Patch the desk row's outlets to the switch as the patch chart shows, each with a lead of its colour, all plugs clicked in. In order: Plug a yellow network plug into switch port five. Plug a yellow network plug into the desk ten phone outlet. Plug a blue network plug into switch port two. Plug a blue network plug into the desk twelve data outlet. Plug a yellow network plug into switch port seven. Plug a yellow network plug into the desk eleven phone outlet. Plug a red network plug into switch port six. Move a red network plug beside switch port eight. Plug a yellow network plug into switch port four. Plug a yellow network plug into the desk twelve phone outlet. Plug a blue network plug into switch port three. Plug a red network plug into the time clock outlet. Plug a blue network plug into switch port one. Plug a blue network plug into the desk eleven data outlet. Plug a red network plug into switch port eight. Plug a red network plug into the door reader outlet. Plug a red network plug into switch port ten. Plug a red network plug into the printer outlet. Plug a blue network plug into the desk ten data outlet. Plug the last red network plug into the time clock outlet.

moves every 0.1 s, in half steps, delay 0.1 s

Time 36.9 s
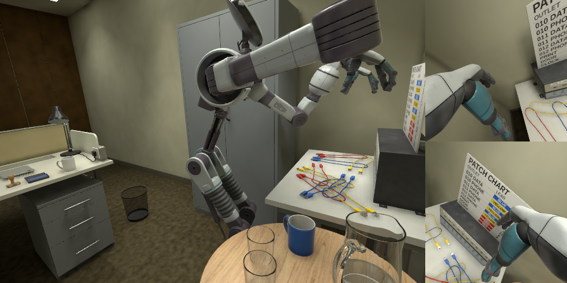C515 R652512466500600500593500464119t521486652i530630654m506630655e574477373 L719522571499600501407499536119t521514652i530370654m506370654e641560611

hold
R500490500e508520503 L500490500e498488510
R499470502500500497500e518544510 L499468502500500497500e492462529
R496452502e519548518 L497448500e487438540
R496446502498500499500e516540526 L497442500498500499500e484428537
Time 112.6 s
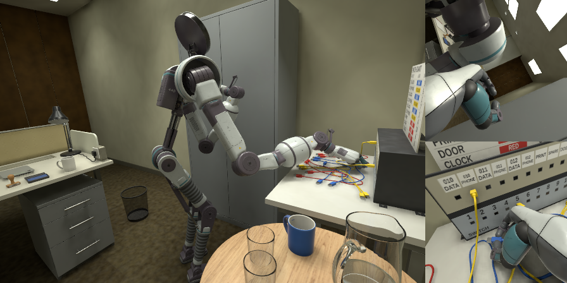C515 R687615514568571519527501404000t524544633i527574635m509556579e535595495 L498497653476482595597499524007t524461633i526422636m509446593e482603631

R496466517498554506500e551496602
R496468517500556507500e557486601
R496472517500556507500
R496476517499556509500
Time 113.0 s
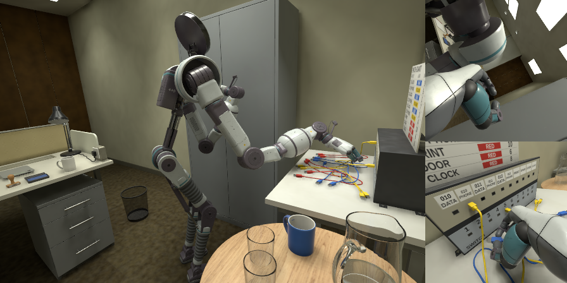C515 R686608517567574492487501401000t524544633i527574635m509556579e546593516 L498497654476482595597500524007t524461633i526422636m509446593e482603631

R500480517500556510500
R508488513501554508500
R520500502503554507500
R527508492503554507500
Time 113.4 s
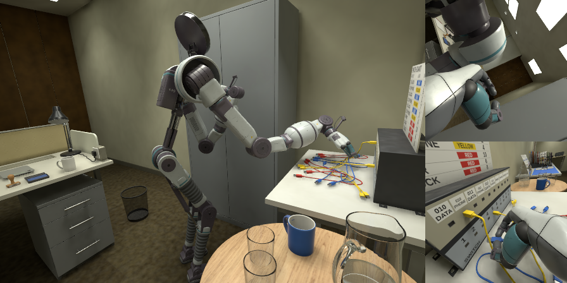C515 R687606518555578469449501414000t524544633i527574635m509556579e562582534 L498497654476482596597500524007t524461633i526422636m509446593e482604631

R529506486503546507500
R528504485504534505500
R527500482502520504500
R521498483500510503500
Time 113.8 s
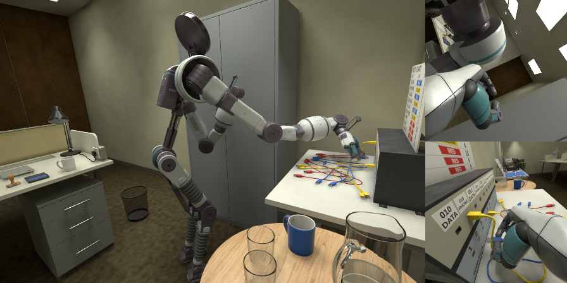C515 R693608514542580457429500430000t524544633i527574635m509556579e578564541 L499497654476482596597500524007t524461633i526422636m509446593e482603631

R511500491
hold
hold
hold
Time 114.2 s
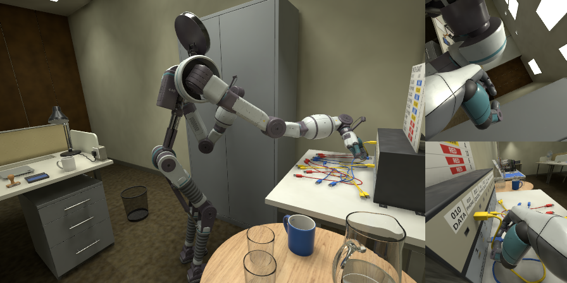C515 R694607513541580457428500431000t524544633i527574635m509556579e581561541 L498497654476482595597500524007t524461633i526422636m509446593e482604631

hold
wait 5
R504500498500502500500
R508498496
R511496495500504500500
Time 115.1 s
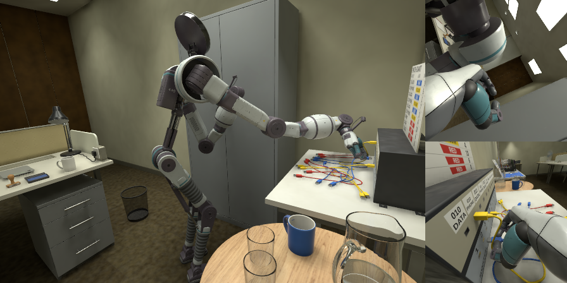C515 R695607513541580456427500431000t524544633i527574635m509556579e582559541 L498497654476482595597500524007t524461633i526422636m509446593e482603631

R509498494
R509498494
R507502493
R508498496
